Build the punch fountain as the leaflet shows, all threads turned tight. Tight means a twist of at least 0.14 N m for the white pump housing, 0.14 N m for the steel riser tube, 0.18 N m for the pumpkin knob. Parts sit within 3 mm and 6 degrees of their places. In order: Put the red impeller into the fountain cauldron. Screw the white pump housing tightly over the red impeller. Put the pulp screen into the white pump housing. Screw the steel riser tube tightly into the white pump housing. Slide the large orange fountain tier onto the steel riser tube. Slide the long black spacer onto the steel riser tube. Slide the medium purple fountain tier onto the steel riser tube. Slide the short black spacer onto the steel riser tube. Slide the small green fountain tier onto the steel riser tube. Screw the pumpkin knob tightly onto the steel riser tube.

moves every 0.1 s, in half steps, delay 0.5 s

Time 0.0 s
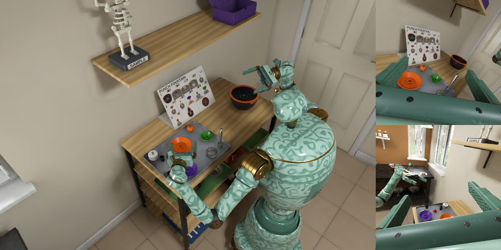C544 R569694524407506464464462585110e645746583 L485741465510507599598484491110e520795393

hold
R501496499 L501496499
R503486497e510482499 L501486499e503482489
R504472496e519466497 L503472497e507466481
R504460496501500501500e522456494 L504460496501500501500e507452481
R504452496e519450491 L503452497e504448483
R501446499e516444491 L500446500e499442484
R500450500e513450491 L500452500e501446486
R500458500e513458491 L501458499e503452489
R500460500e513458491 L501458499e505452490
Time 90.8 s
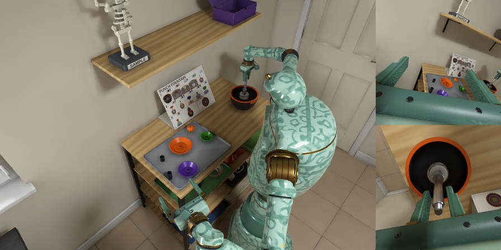C544 R591769636500600500446500416030e637696582 L482697373450507586585483550110e563744327

R500500500500376500500
R500498500500376500500
R500498500500376500500
R500500500503376500500
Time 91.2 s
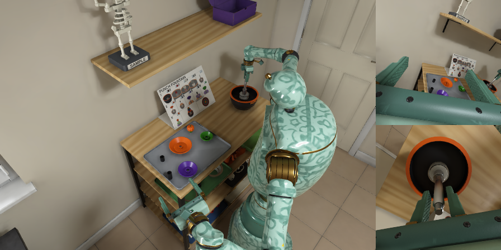C544 R592769636500600501532501405030e638697582 L482697373450507586585483550110e563743327

R500500500503386500470
R501500499500428500500
R501498499500472500500
hold
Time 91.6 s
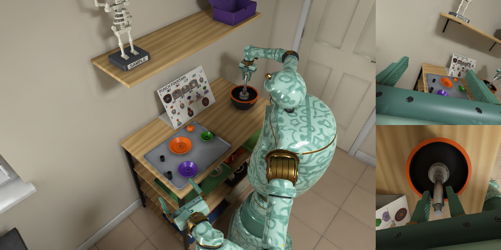C544 R592769636501600500594500466030e638698582 L482697373450507586585483550110e563743327

hold
hold
R500500500499550501500e500506500
R500500500499600501500
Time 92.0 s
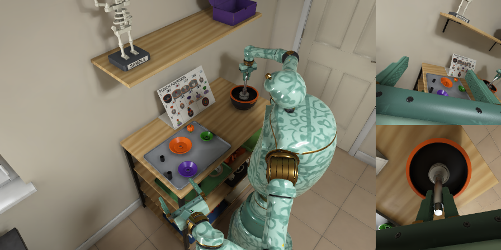C544 R591769636500600501595499531017e638698582 L482698373450507586585483550110e563743327

R500500500499622501500
R500500500499624501500
R500500500499624501500
R500500500499624501500
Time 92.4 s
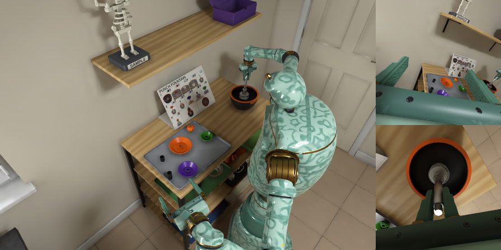C544 R592769636500600501598499520017e638698582 L482698373450507586585483550110e563744327

R499500501499624501500
R499498501500624503500
R499498501500624503500e500498500
R499498501500624503500
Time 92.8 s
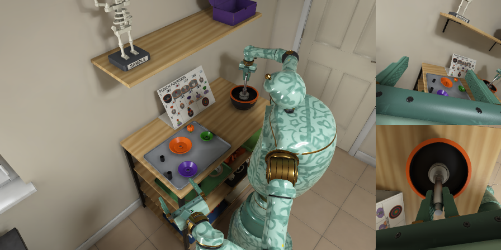C544 R592769636501600501577500436017e638697582 L482697373450507586585483550110e562744327

R499498501500624503500
R499498501500624503500
R500498503500626503500
R500498503500624503500e504500499
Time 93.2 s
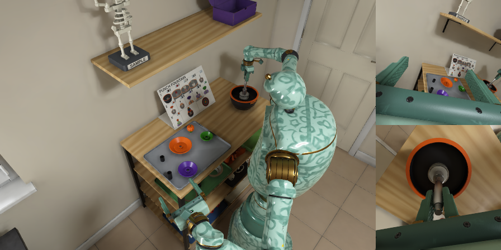C544 R592769636502600500499500400017e637697582 L482698373450507586585483550110e562744327

R500498503501624501500
R498498504501624501500
R500498503501624501500
R500498503501622501500
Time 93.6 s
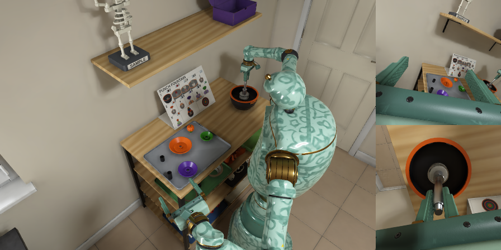C544 R592769636501600500421501439017e636695582 L482697373450507586585483550110e562744327

R500498503501624501500
R500498503501624501500
R500498503501624501500
R501498501501616501513
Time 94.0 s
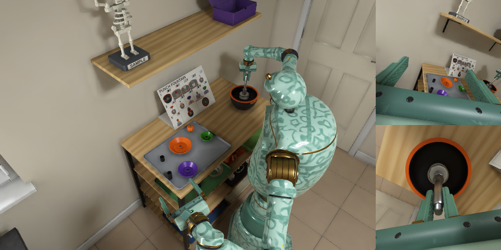C544 R592769636501600500403501523017e636695582 L482698373450507586585483550110e563744327

R501498501501576501500
hold
hold
R500500500500492500500
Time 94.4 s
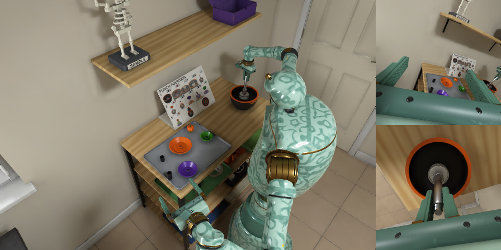C544 R592769636501600500457500590017e636693582 L482697373450507586585483550110e563744327

R500500500500450500500e504510499
R500500500500404500500
R500498500500380500500
R500498500501376499500
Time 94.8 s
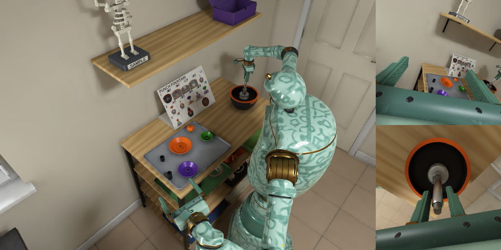C544 R592769636500600501489499599030e636692582 L482697373450507586585483550110e563744327

R500500500503376500500
R500500500500376500500
R500500500500376500500
R500500500500376500500
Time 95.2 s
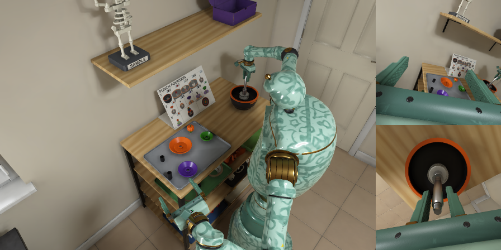C544 R592769636500600500438500578030e636694582 L482697373450507586585483550110e562744327

R501500499501376499500
R501498499501376499500
R501498499501378499500
R501500501500378500500e504512499
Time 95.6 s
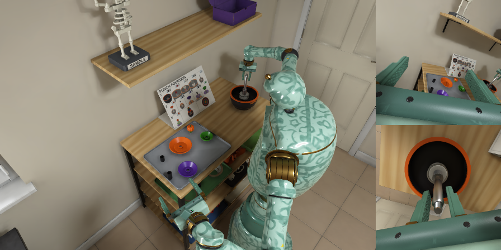C544 R591769636500600500400500500030e636695582 L482697373450507586585483550110e562744327

R500500500500376500500
R500500500501376501500
R501500499503374500500
R500500500501376499500
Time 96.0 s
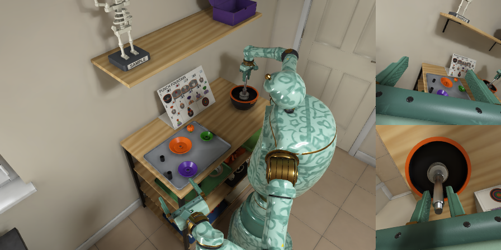C544 R592769636501600500437501422030e637695582 L482697373450507586585483550110e562744327

R500498500501378499500
R500500500500376500500
R500500500500376500500
R500500500501376499500
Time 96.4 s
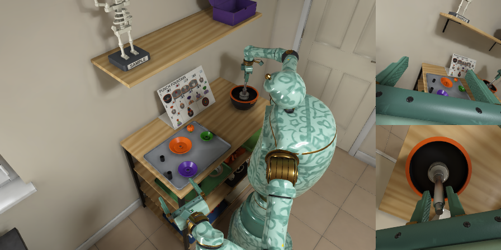C544 R592769636500600501523501403030e638697582 L482697373450507586585483550110e562744327

R500498500503376500500
R500498500501384501470e507512499
R501500499500426500500
R500500500
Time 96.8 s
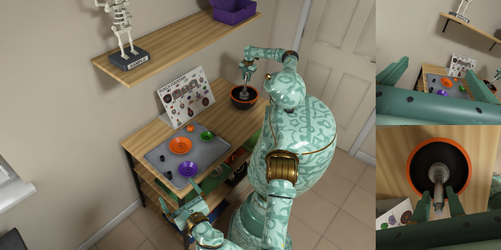C544 R592769636501600500590500457030e637698582 L482697373450507586585483550110e562744327

R500500500500496500500
hold
hold
R500500500500550500500
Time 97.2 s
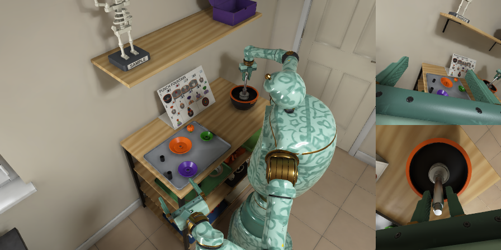C544 R591769636500600501595500531017e638699582 L482697373450507586585483550110e562744327

R500500500500600500500
R500500500499622501500
R500500500499622501500
R499500501499624501500
R499500501499624501500
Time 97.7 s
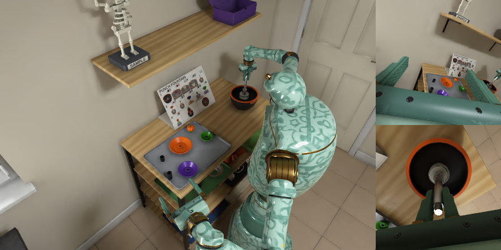C544 R591769636500600501595499530017e638699582 L482697373450507586585483550110e562744327

R497500500499624501500
R497500503500624503500
R497500503500624503500
R497500503500624503500e499500501
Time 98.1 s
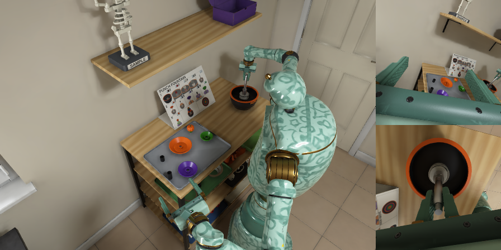C544 R592769636501600501584500446017e637698582 L482697373450507586585483550110e562744327

R497500503500624503500
R498500504500622503500
R497500505500624503500
R497500505500624503500
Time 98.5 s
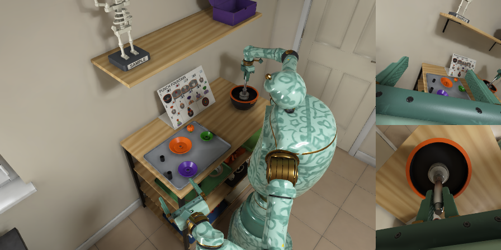C544 R592769636502600500511500401017e637697582 L482697373450507586585483550110e562744327

R498500507500624503500
R500500506500626503500e500496500
R500500506501624501500
R500500506501624501500
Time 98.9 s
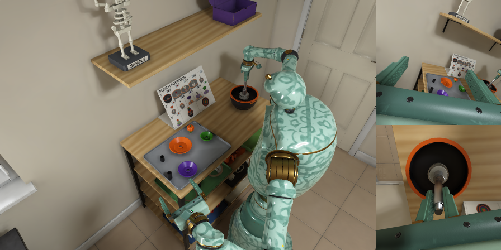C544 R592769636501600500429501429017e636696582 L482697373450507586585483550110e562744327

R501500507501622501500
R501500507501624501500e501496499
R501500504501624501500
R501500504501616501513
